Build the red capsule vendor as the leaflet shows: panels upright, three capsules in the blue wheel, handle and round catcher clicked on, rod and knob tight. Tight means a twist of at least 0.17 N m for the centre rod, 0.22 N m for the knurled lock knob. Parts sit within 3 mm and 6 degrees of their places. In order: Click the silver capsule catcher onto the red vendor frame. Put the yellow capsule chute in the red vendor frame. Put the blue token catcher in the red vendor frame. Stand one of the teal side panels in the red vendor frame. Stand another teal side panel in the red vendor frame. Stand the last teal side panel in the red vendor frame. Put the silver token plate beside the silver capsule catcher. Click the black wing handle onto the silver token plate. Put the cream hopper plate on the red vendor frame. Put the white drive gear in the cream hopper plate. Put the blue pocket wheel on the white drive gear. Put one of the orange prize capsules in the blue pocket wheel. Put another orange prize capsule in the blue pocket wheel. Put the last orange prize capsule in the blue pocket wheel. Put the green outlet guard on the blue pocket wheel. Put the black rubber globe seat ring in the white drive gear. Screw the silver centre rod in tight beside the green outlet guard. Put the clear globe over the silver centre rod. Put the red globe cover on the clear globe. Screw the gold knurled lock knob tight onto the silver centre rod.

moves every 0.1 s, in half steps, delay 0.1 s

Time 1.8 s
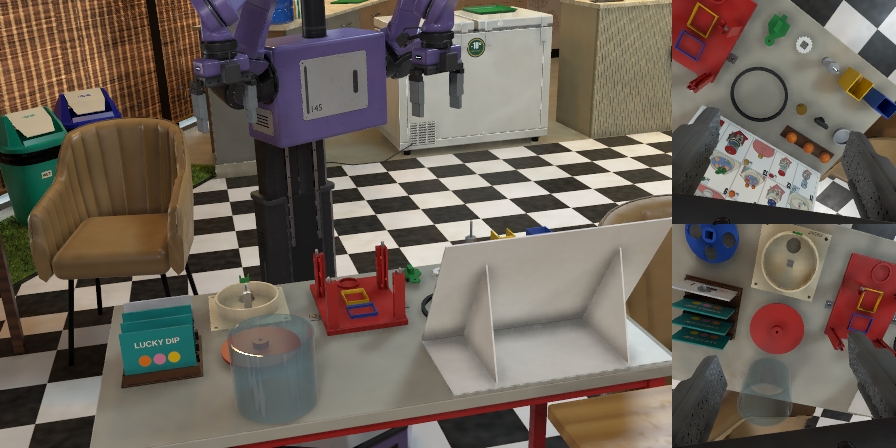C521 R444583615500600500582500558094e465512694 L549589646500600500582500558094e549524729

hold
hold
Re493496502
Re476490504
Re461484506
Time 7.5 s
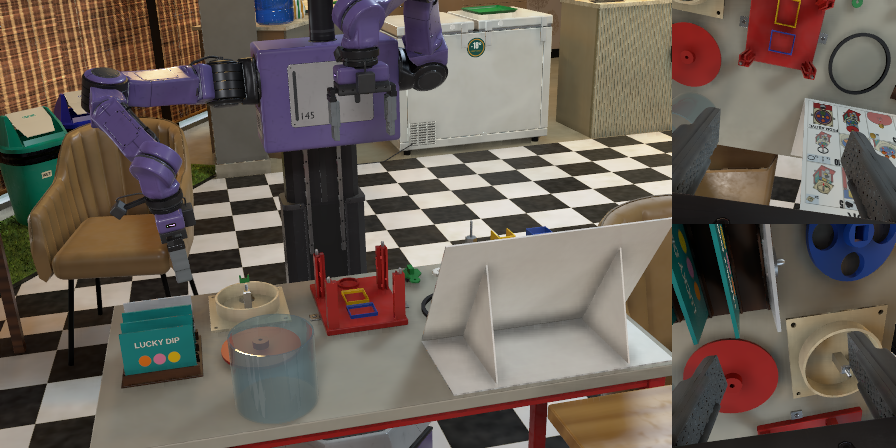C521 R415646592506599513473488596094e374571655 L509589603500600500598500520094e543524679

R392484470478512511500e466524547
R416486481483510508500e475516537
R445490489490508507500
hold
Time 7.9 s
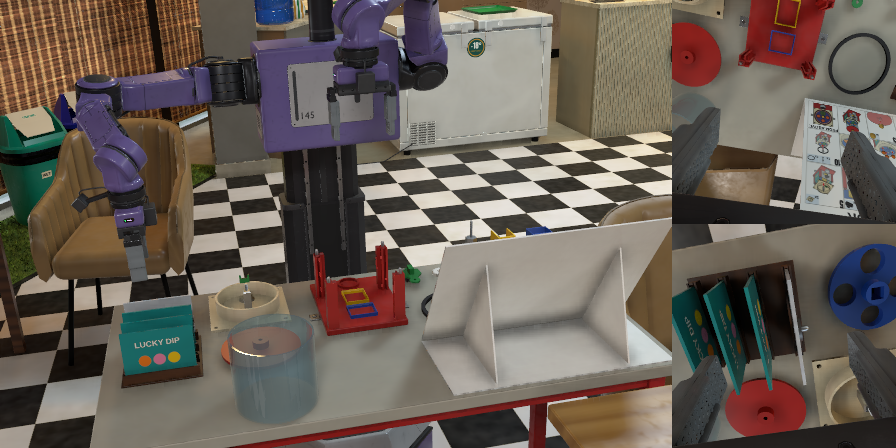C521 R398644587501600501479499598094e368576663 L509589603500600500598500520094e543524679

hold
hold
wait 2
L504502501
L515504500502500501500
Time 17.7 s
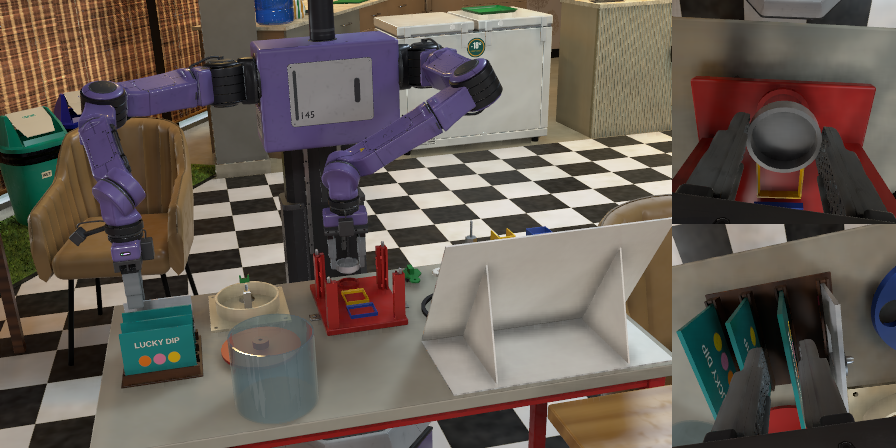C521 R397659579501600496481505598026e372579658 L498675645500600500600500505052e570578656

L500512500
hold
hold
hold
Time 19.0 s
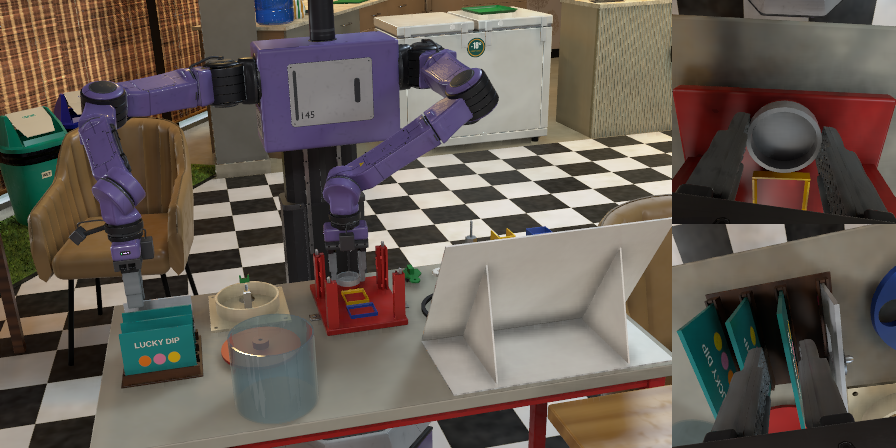C521 R397658579501600495481505598026e372579658 L498682644500600500600500506052e568583656

hold
L502514501
L502506501
L502498501
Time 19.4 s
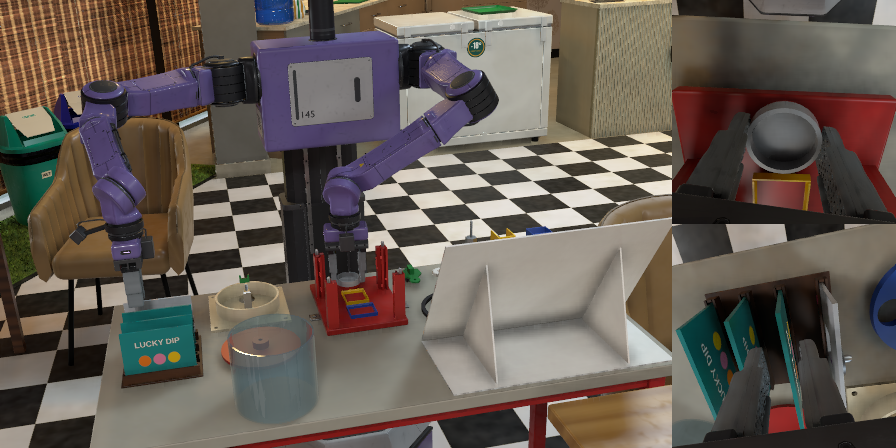C521 R397658579501600495481505598026e372579658 L498683644500600499600500505052e568584656

L502492501
L500490500
hold
hold
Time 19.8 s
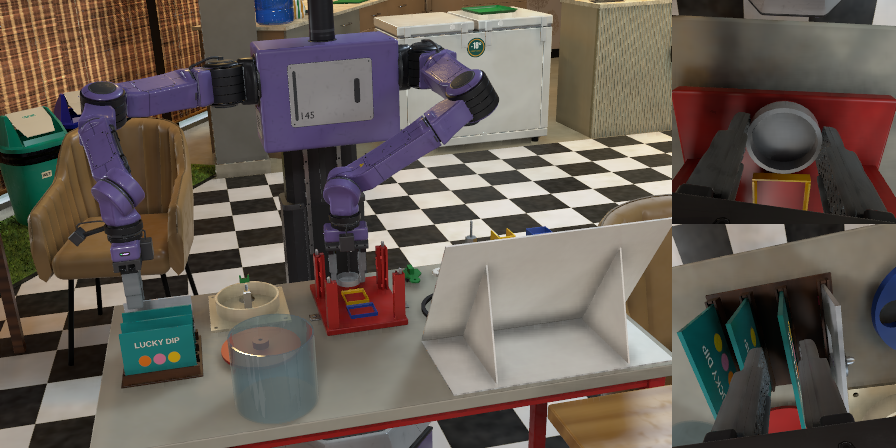C521 R397659579501600496481505598026e372579658 L498683644500600500600500505052e569584656

L500490500500498500500
hold
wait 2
L500490500500500500516
hold
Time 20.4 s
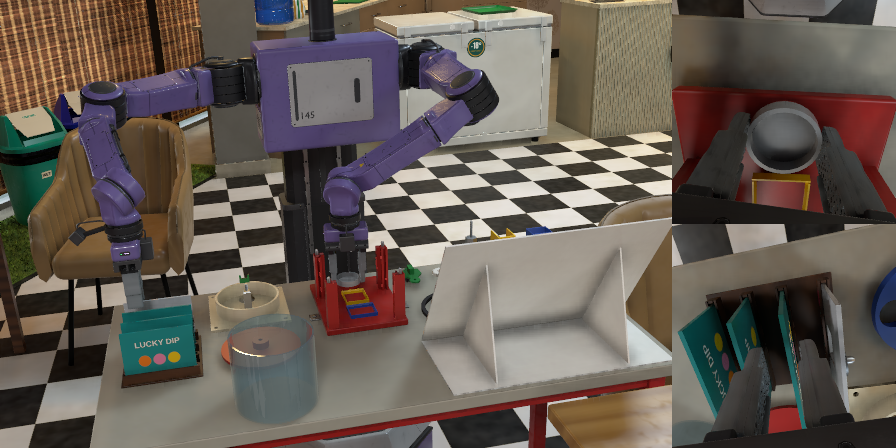C521 R397658579501600496481505598026e372579658 L498682644500600500600500506055e568583656

hold
hold
L502500501
L504484501
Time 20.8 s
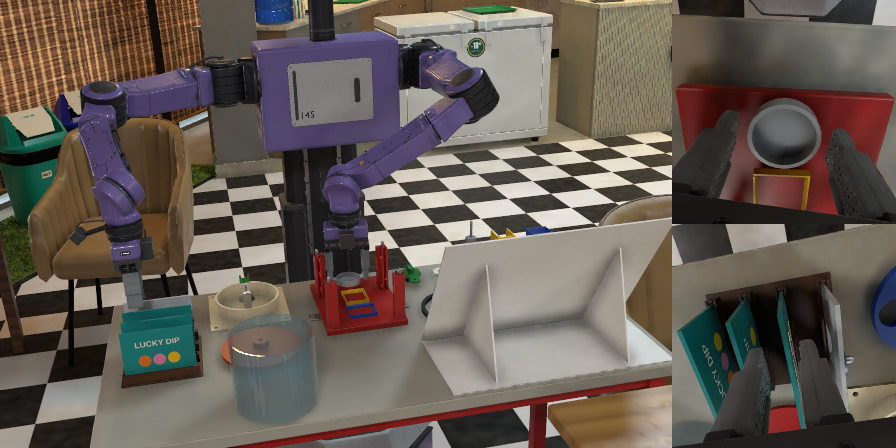C521 R397658579501600496481505598026e372579658 L498681644500600500600500506068e569583656

L510464503500500500496e520476503
L535442510500498500500e546458513
L566430518500496500500e576446525
Re502498501 L596426522e596440541
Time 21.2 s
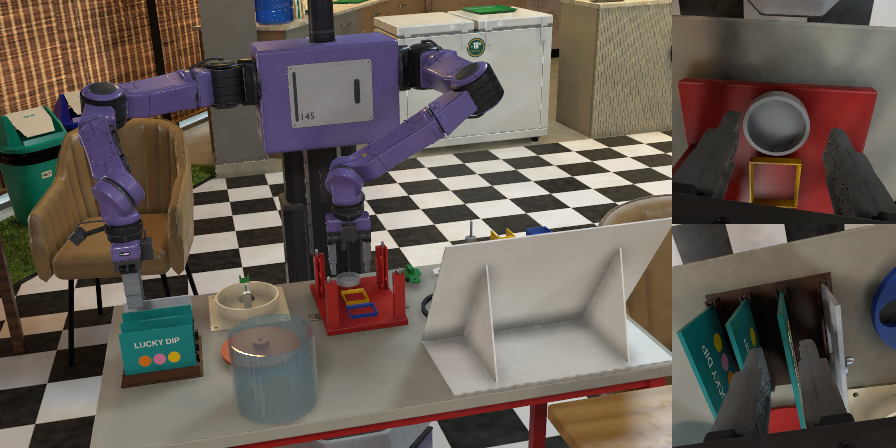C521 R397659579501600496481505598026e372580658 L500675645500600499600500506064e571580657

L615430528500496500500e609440555
Re498506501 L624438532502496499500e616450569
L628442533502494499500e620456585
L630448534502494499500e618466599
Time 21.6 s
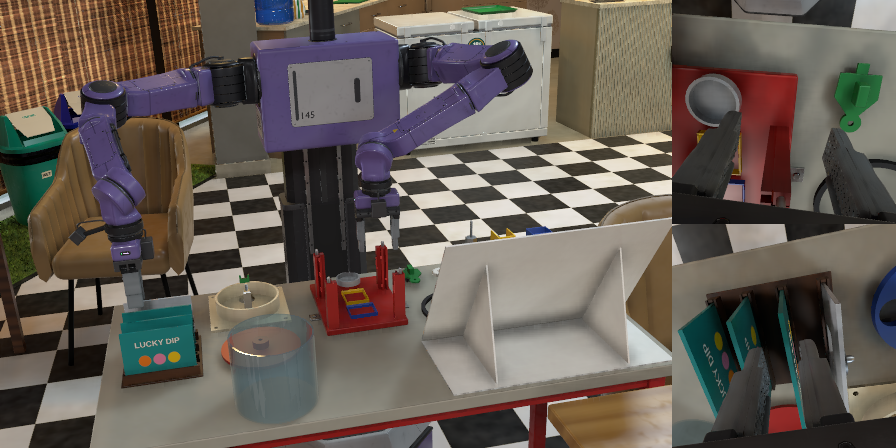C521 R397658579501600496481505598026e372579658 L518664649500600499600500508064e588570664

L632452534501494498500e617474616
L634458535501494498500
L635462535502494499500
L637466536502494499500
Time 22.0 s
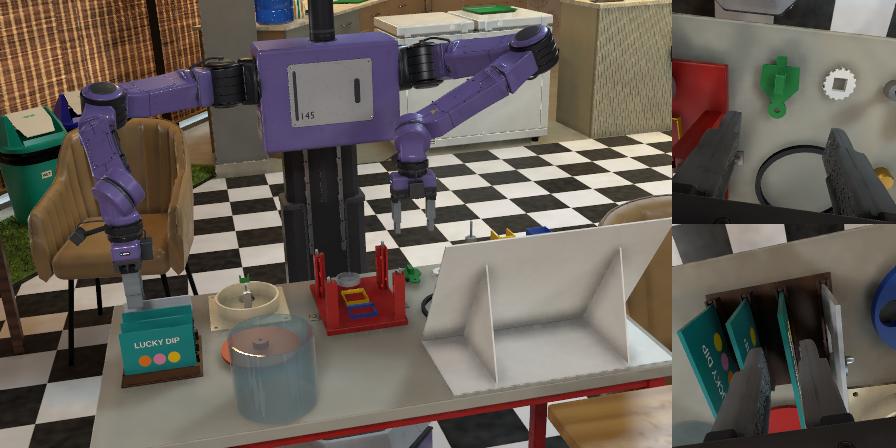C521 R397659579501600496481505598026e372580658 L539657654500600499599500512064e606566681

L637470536502494499500e579526665
L637476536e567544676
L637484536502494499500e548564677
L639494537502494499500
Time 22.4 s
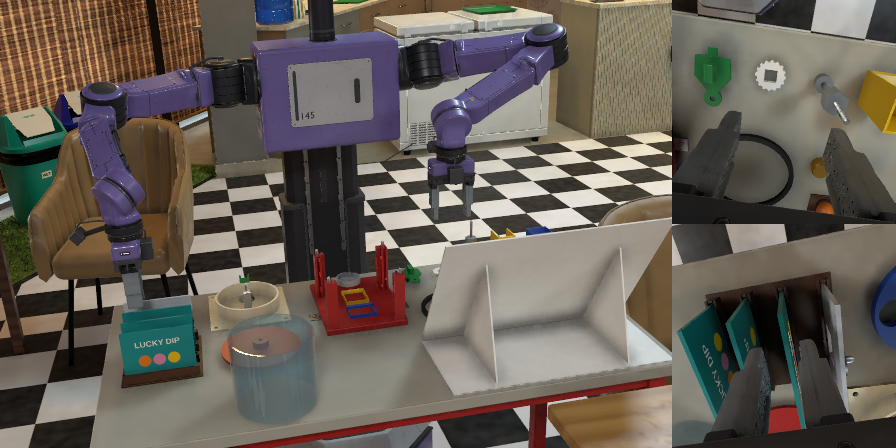C521 R397658579501600496481505598026e372580658 L560652659500600499599501515064e620568707

L637508536502494499500
L628530533501494498500
L614554532
L581566522
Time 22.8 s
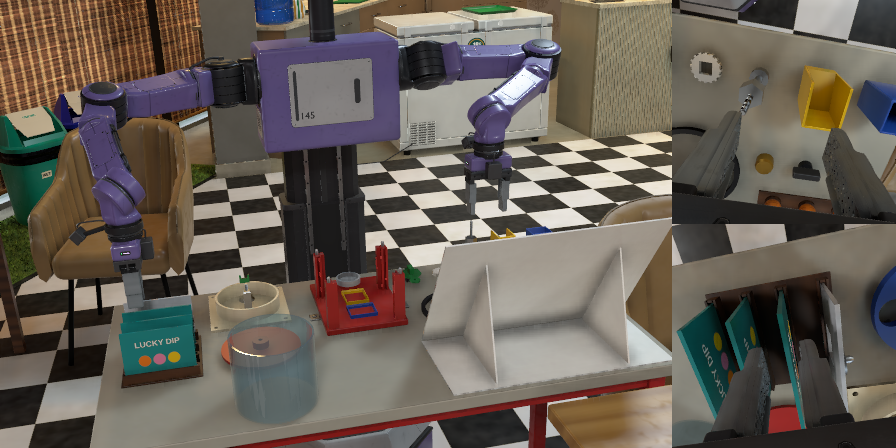C521 R397658579501600496481505598026e372580658 L581653664499600499598501518064e623580734

L550564516
L523546508
hold
hold
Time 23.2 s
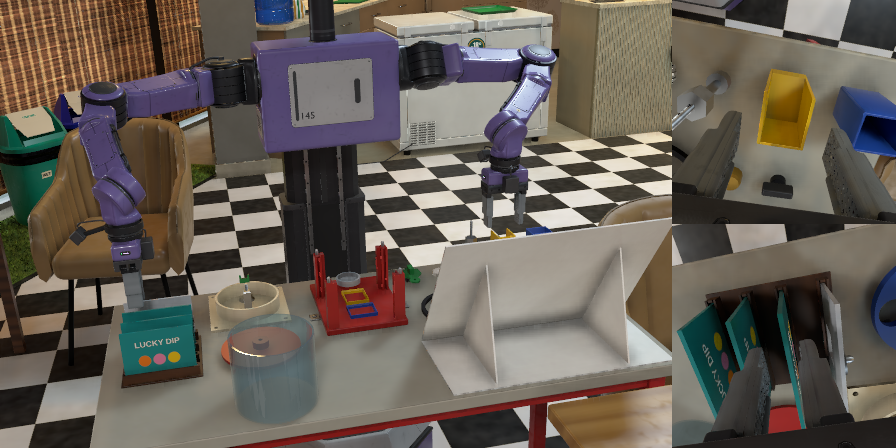C521 R397658579501600496481505598026e372580658 L589662667500600500598500518064e622585741

hold
hold
hold
L500514500502498501500
L498526499
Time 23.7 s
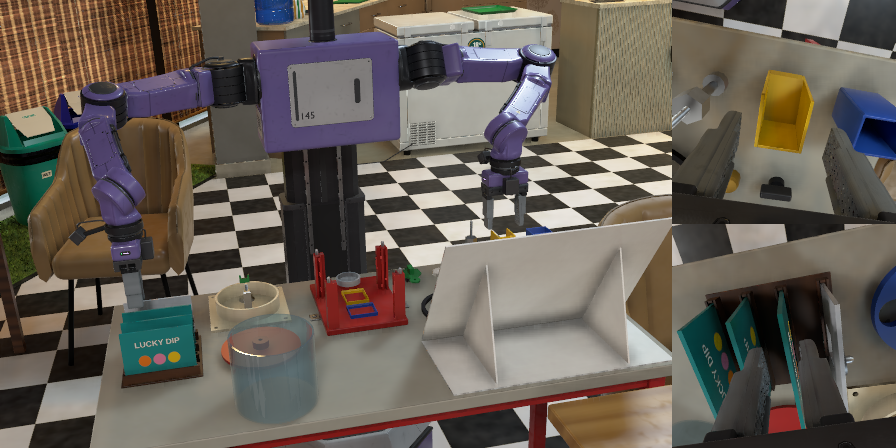C521 R397658579501600495481505598026e372580658 L589663667500600500598500519064e622585741

L498542499
L500550500
L500548500
L500540500
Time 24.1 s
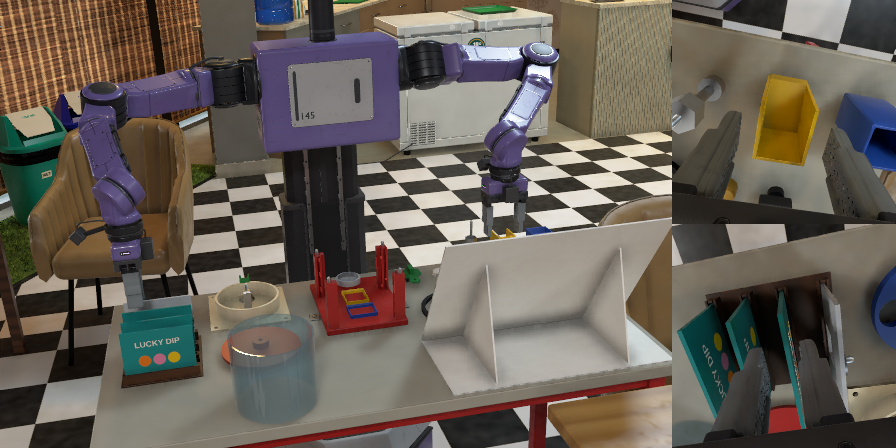C521 R397658579501600495481505598026e372580658 L589668667500600501598500519064e622583737

hold
L500512500
L500504500
hold
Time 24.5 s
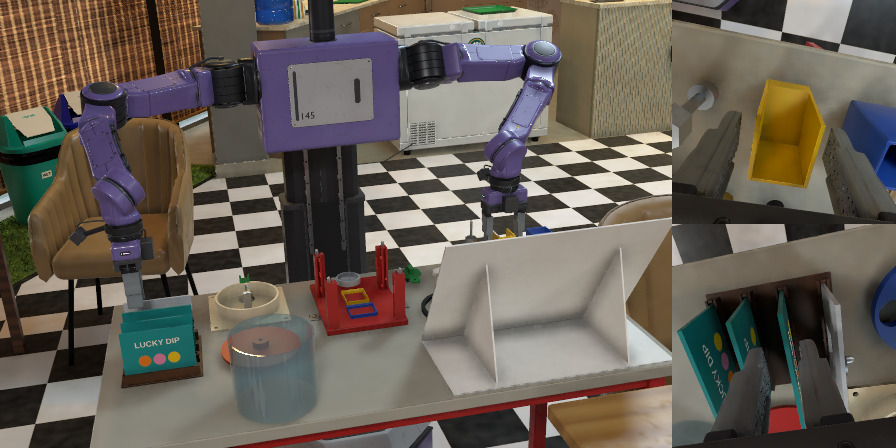C521 R397658579501600495481505598026e372580658 L589673667500600501598500519064e623582734

hold
L500500500500500500460
L500500500500500500460
L500500500500500500460
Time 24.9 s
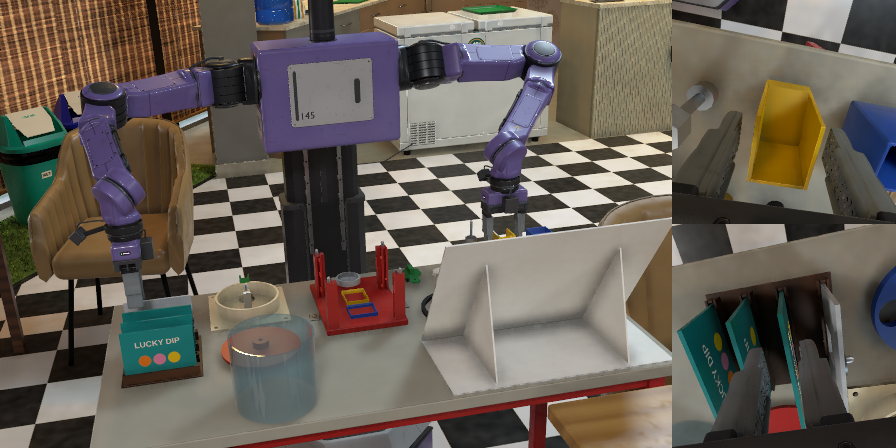C521 R397658579501600495481505598026e372580658 L589673667500600500598500519049e623582734

L500502500500500500490
L500500500500500500490
L500500500500500500490
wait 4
L500482500
L500460500
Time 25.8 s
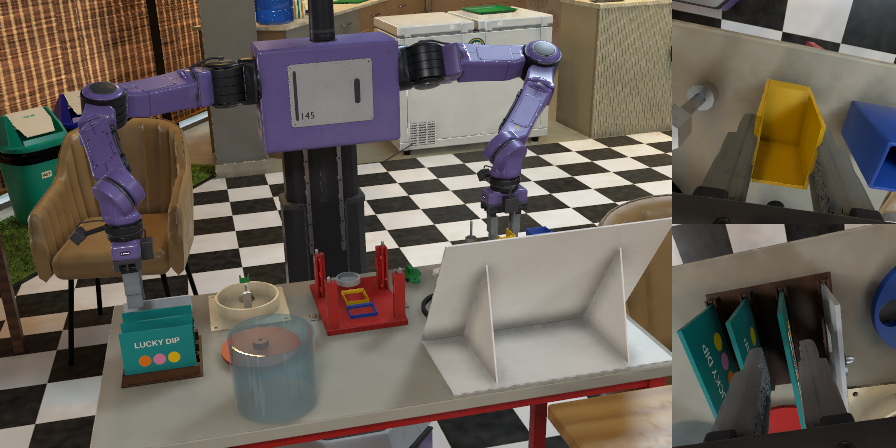C521 R397658579501600495481505598026e372580658 L589673667500600500598500519041e623582734

L495422496
L487394494
L474374489
L459368482
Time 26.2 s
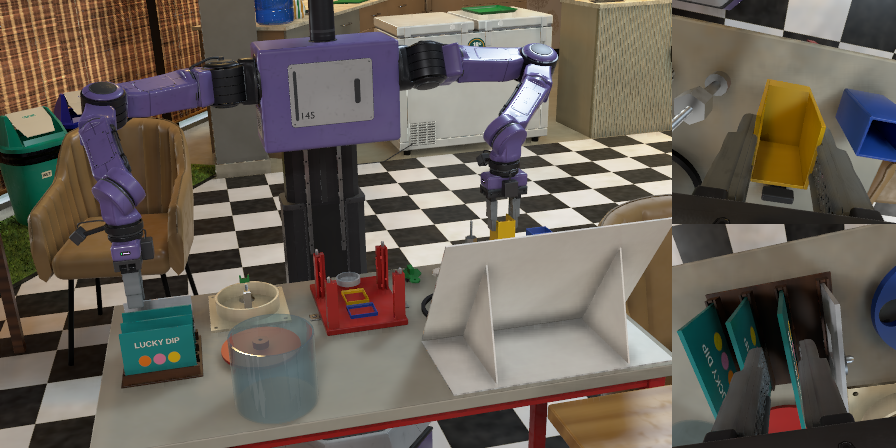C521 R397658579501600495481505598026e372580658 L588661666500600500598500519041e622584739

L443372474
L428380468
L413392461
L400404456
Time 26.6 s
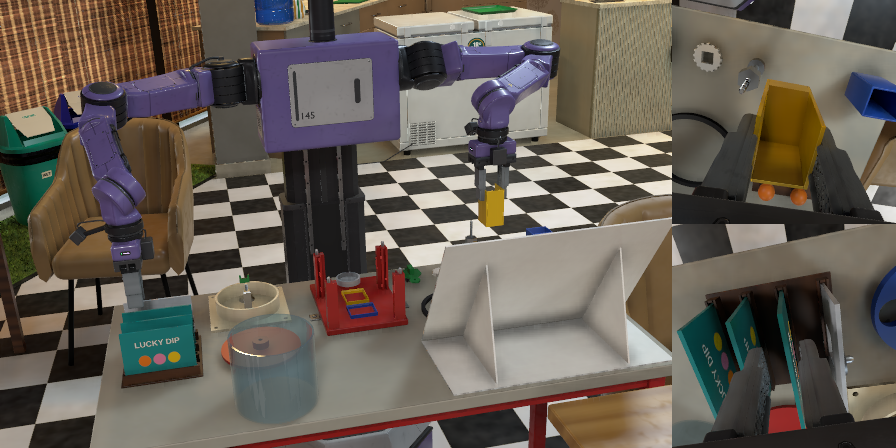C521 R397658579501600495481505598026e372580658 L579642662500600500598500519041e623580735

L387420450
L380432446
L372448444e451404362
L369462443
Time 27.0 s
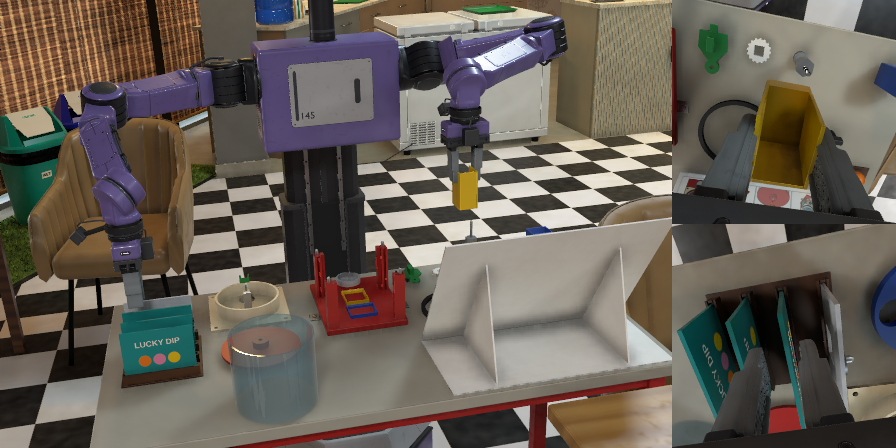C521 R397658579501600495481505598026e372580658 L562629654501600501598499519041e621564716

L365478442
L363490441e412444368
L363504439e404462374
L363516441e398478380
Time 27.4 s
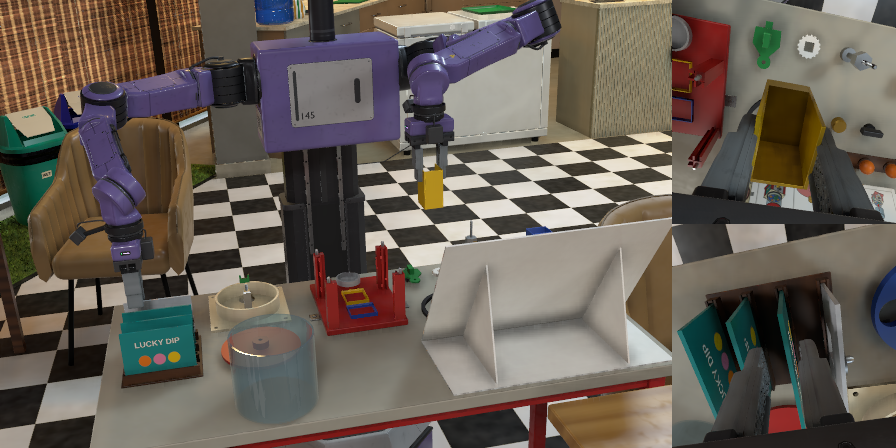C521 R397658579501600495481505598026e372579658 L542625645501600501598499519041e610552694

L365532442e394494388
L369546443e392510395
L378564445e394526404
L385580450e397542413
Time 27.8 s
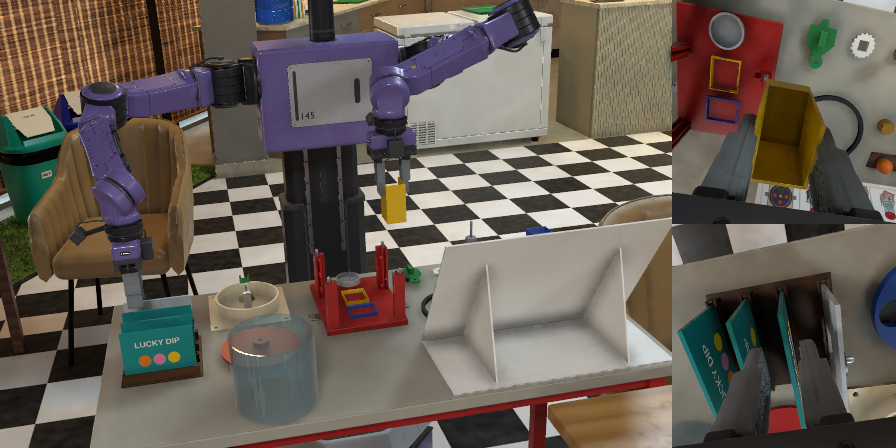C521 R397658579501600495481505598026e372580658 L522630636501600501598499519041e594549675

L400598456e406554426
L413612463e412566436
L435624472e429574449
L451628480e441580459
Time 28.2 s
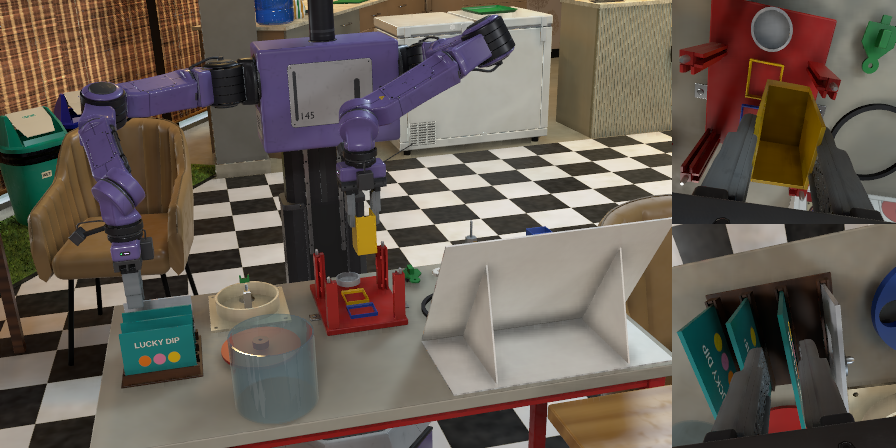C521 R397659579501600495481505598026e372580658 L506645629501600501598499519041e578556662

L472614488e460570472
L485590496e474556482
L494556498
hold
